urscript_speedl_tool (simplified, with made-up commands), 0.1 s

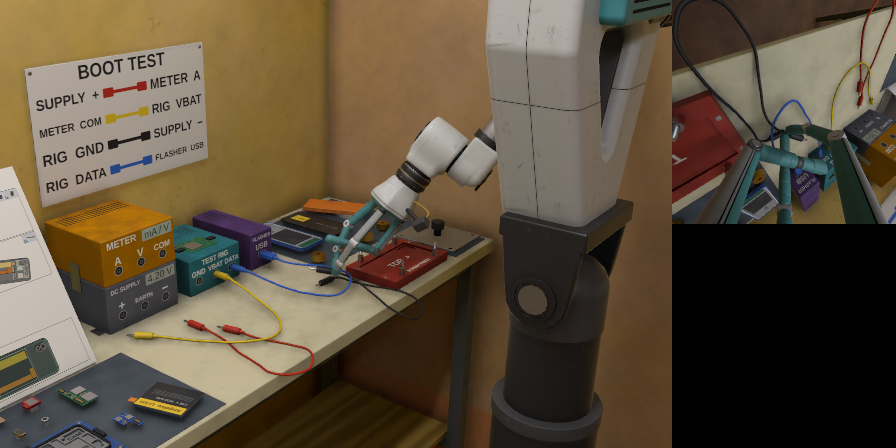R 11 609 1361, -59 81 -6, -80 -59 -7, 34, tips 0 53 154, 7 5 200, -6 5 200. Base. Camera 646, 0 36 93, 100 -1 0

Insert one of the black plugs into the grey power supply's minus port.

speedl(in_tool([0.067, 0.143, -0.035, 0.15, -0.29, 0.37]), a=5)
rq_move(188)
set_thumb([0.000, 0.000, 0.000])
set_index([0.000, 0.000, 0.000])
set_middle([0.000, 0.000, 0.000])
set_base([0.000, 0.000, 0.00])
